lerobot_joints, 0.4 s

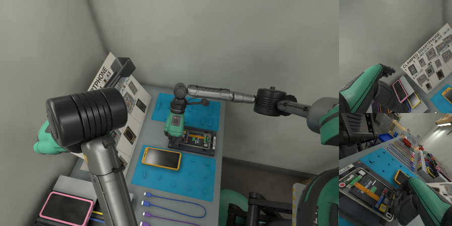R joints 38 37 -32 76 84 -90 -83, 475 -220 871, 0 1 -100, -16 99 1, 0, tips 18 39 104, 19 56 105, 6 44 70, -10 40 62, -21 39 56. L joints 90 9 -46 70 39 -103 39, 601 41 1254, 0 0 -100, -100 0 0, 96, tips 15 12 123, 21 -106 124, 4 -106 125, -13 -107 122, -28 -104 102. Torso joints 322. Base. Camera 377 127 1617, 20 -51 -84, -94 -35 -1
{"right_j1.pos": 38.4, "right_j2.pos": 37.4, "right_j3.pos": -31.6, "right_j4.pos": 76.0, "right_j5.pos": 83.8, "right_j6.pos": -89.8, "right_j7.pos": -83.3, "right_grip.pos": 0, "right_thumb_x.pos": 17.6, "right_thumb_y.pos": 38.5, "right_thumb_z.pos": 103.8, "right_index_x.pos": 19.0, "right_index_y.pos": 55.6, "right_index_z.pos": 105.0, "right_middle_x.pos": 6.3, "right_middle_y.pos": 43.8, "right_middle_z.pos": 70.0, "right_ring_x.pos": -9.6, "right_ring_y.pos": 39.9, "right_ring_z.pos": 62.1, "right_little_x.pos": -20.8, "right_little_y.pos": 39.3, "right_little_z.pos": 55.9, "left_j1.pos": 90.0, "left_j2.pos": 8.6, "left_j3.pos": -45.6, "left_j4.pos": 69.9, "left_j5.pos": 39.2, "left_j6.pos": -102.9, "left_j7.pos": 38.9, "left_grip.pos": 100, "left_thumb_x.pos": 15.1, "left_thumb_y.pos": 12.0, "left_thumb_z.pos": 123.1, "left_index_x.pos": 21.1, "left_index_y.pos": -105.7, "left_index_z.pos": 124.2, "left_middle_x.pos": 4.0, "left_middle_y.pos": -106.2, "left_middle_z.pos": 125.3, "left_ring_x.pos": -12.5, "left_ring_y.pos": -106.9, "left_ring_z.pos": 121.5, "left_little_x.pos": -28.1, "left_little_y.pos": -104.4, "left_little_z.pos": 102.2, "t1.pos": 322.0, "forward.pos": 0.0, "left.pos": 0.0, "turn_left.pos": 0.0}

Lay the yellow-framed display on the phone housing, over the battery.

{"right_j1.pos": 39.6, "right_j2.pos": 38.4, "right_j3.pos": -30.5, "right_j4.pos": 78.9, "right_j5.pos": 84.5, "right_j6.pos": -91.9, "right_j7.pos": -79.3, "right_grip.pos": 2, "right_thumb_x.pos": 16.9, "right_thumb_y.pos": 35.3, "right_thumb_z.pos": 106.4, "right_index_x.pos": 17.9, "right_index_y.pos": 59.2, "right_index_z.pos": 108.0, "right_middle_x.pos": 6.3, "right_middle_y.pos": 44.8, "right_middle_z.pos": 72.0, "right_ring_x.pos": -9.5, "right_ring_y.pos": 39.9, "right_ring_z.pos": 64.5, "right_little_x.pos": -20.7, "right_little_y.pos": 39.6, "right_little_z.pos": 57.4, "left_j1.pos": 90.0, "left_j2.pos": 8.6, "left_j3.pos": -45.6, "left_j4.pos": 69.9, "left_j5.pos": 39.2, "left_j6.pos": -102.9, "left_j7.pos": 38.8, "left_grip.pos": 100, "left_thumb_x.pos": 15.1, "left_thumb_y.pos": 12.0, "left_thumb_z.pos": 123.1, "left_index_x.pos": 21.1, "left_index_y.pos": -105.7, "left_index_z.pos": 124.2, "left_middle_x.pos": 4.0, "left_middle_y.pos": -106.2, "left_middle_z.pos": 125.3, "left_ring_x.pos": -12.5, "left_ring_y.pos": -106.9, "left_ring_z.pos": 121.5, "left_little_x.pos": -28.1, "left_little_y.pos": -104.4, "left_little_z.pos": 102.2, "t1.pos": 322.0, "forward.pos": 0.3, "left.pos": -0.1, "turn_left.pos": 0.0}
